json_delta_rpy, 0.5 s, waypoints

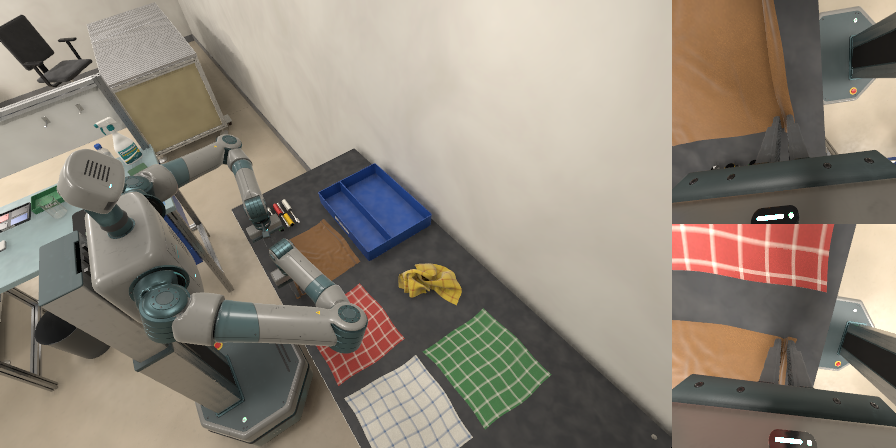R 388 -108 14, -1 0 -100, -100 0 1, 12. L 387 130 14, -2 0 -100, -100 0 2, 12. Base. Camera 322 -797 1150, 23 60 -77, 85 -50 -13

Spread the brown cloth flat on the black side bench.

{"right": {"position": {"x": -13.6, "y": 0.4, "z": -1.5}, "rotation": {"roll": -0.1, "pitch": -0.7, "yaw": -0.1}, "grip": 0.27}, "left": {"position": {"x": -13.4, "y": -0.6, "z": -1.6}, "rotation": {"roll": -0.1, "pitch": -0.8, "yaw": 0.0}, "grip": 0.27}}
